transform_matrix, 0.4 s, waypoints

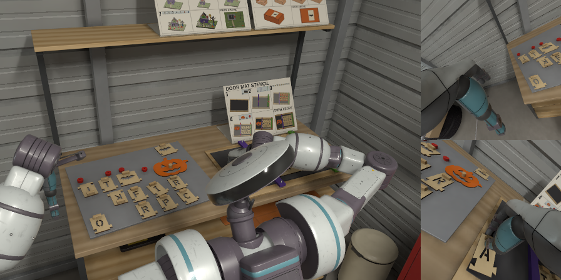R 638 -279 44, -1 0 -100, 100 9 -1, 10, tips 22 41 153, 30 70 155, 6 72 154. L 455 476 303, 0 1 -100, -97 -26 0, 119, tips 21 14 152, 30 -130 154, 6 -130 154. Base. Camera -449 439 1021, 75 -40 -53, -44 -90 6
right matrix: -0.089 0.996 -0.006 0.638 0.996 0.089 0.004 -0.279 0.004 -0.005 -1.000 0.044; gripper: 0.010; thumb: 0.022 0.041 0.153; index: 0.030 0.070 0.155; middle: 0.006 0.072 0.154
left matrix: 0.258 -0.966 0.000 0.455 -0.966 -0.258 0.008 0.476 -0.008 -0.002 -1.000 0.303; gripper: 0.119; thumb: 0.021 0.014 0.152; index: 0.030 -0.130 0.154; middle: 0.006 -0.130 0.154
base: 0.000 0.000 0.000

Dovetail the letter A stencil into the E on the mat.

right matrix: -0.089 0.996 -0.006 0.638 0.996 0.089 0.004 -0.282 0.004 -0.005 -1.000 0.056; gripper: 0.000; thumb: 0.025 0.067 0.144; index: 0.029 0.055 0.149; middle: 0.006 0.061 0.151
